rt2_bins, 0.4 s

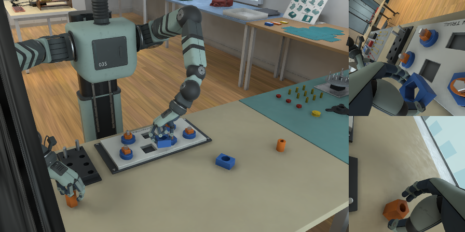R 587 -312 41, 0 1 -100, 75 66 0, 46, tips 12 10 105, 20 68 106, 5 68 105, -9 33 55. L 506 39 80, 9 -2 -100, 26 96 0, 42, tips 13 -12 105, 21 -66 105, 6 -66 105, -9 -36 47. Base. Camera 1344 -406 698, -75 44 -49, 50 87 1

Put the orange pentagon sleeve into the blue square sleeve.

0 128 128 128 128 128 128 109 128 128 128 128 128 128 128 128 128 128 128 128 112 115 126 127 124 31 171 128 128 128 128 128 128 128 128 128 128 128 128 128 128 128
